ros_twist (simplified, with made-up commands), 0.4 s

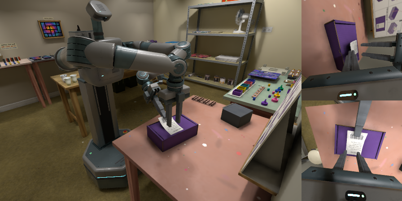R 717 -78 118, 0 1 -100, 28 96 1, 40. L 638 -46 102, 79 -23 -57, 55 -16 82, 0. Base. Camera 1041 -569 524, -61 65 -45, 74 67 -3

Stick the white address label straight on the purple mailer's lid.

right_twist: {linear: {x: 0.002, y: 0.005, z: -0.080}, angular: {x: -0.01, y: 0.00, z: 0.00}}
right_gripper: {position: 0.040}
left_twist: {linear: {x: -0.001, y: -0.001, z: -0.011}, angular: {x: 0.00, y: 0.00, z: 0.00}}
left_gripper: {position: 0.000}
cmd_vel: {linear: {x: 0.000, y: 0.000}, angular: {z: 0.000}}
